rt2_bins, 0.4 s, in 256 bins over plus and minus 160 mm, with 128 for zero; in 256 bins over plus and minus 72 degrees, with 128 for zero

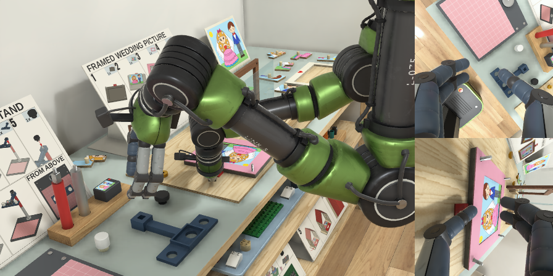R 575 -94 48, 40 -78 -48, 18 -45 88, 33, tips 0 -19 147, 12 31 145, -12 31 146. L 442 360 271, 32 12 -94, 73 -66 17, 42, tips 0 30 146, 12 -29 147, -12 -29 147. Base. Camera -46 907 684, 48 -76 -44, -86 -50 -8

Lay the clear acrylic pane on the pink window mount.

0 133 112 168 145 121 112 187 128 128 128 128 129 129 128 128 129 128 128 128 128 128 128 169 128 128 128 128 128 128 128 128 128 128 128 128
